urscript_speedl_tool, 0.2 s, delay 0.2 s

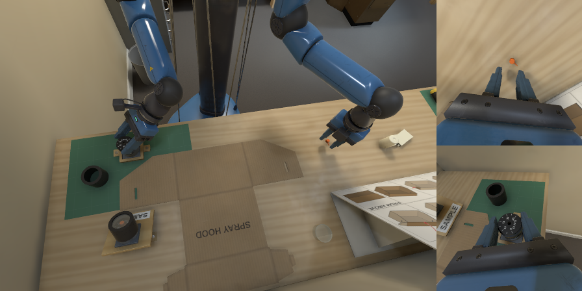R -261 577 233, -68 60 -41, -52 1 86, 49. L 411 608 270, 0 100 0, 69 0 -72, 32. Base. Camera 649, 5 93 37, 100 -5 0

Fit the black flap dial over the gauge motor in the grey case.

speedl(in_tool([-0.005, 0.000, 0.002, 0.00, 0.00, 0.00]), a=5) # right
rq_move(149) # right
speedl(in_tool([0.000, 0.000, 0.000, 0.00, 0.00, 0.00]), a=5) # left
rq_move(167) # left
set_base([0.000, 0.000, 0.00])
